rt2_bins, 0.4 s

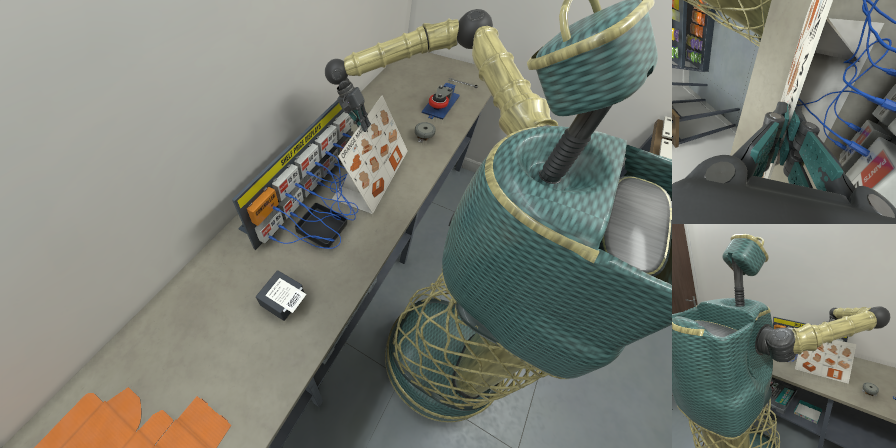R 682 -327 1051, -51 -5 -86, 86 9 -51, 3. Base. Camera 133 654 1912, 35 -48 -81, -84 -55 -4

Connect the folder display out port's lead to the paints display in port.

0 128 128 130 130 127 127 178 128 128 128
